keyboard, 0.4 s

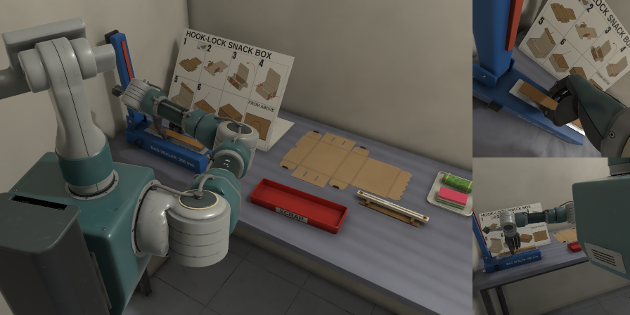R -215 784 1103, 2 100 3, 54 -4 84, 19, tips 16 30 123, 22 64 125, 5 64 124, -13 64 122, -28 63 109. Camera 860, -1 63 78, 100 1 0

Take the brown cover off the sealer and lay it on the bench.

> r3 x15 thumb 0 3 -2 index 0 -3 -1 middle 0 -5 -2 little 0 -4 0
